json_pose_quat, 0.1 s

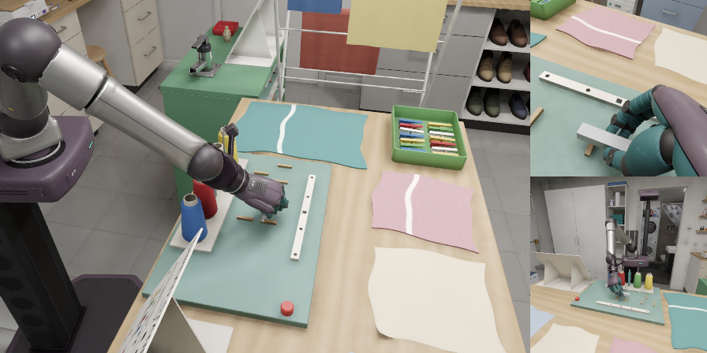R 628 -81 940, 9 43 -90, 98 -20 0, 11, tips 15 33 124, 24 59 125, 6 59 125, -10 40 60, -21 40 55. Base. Camera 621 -857 1637, 0 78 -62, 100 1 1
{"arm": {"position": [0.628, -0.081, 0.940], "rotation": [0.145, -0.754, -0.616, -0.176], "gripper": 0.011, "thumb": [0.015, 0.033, 0.124], "index": [0.024, 0.059, 0.125], "middle": [0.006, 0.059, 0.125], "ring": [-0.010, 0.040, 0.060], "little": [-0.021, 0.040, 0.055]}, "base": [0.000, 0.000, 0.000]}

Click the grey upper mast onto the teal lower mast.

{"arm": {"position": [0.610, -0.074, 0.974], "rotation": [0.084, -0.765, -0.631, -0.103], "gripper": 0.000, "thumb": [0.017, 0.051, 0.119], "index": [0.023, 0.051, 0.123], "middle": [0.005, 0.050, 0.122], "ring": [-0.010, 0.041, 0.057], "little": [-0.021, 0.040, 0.053]}}
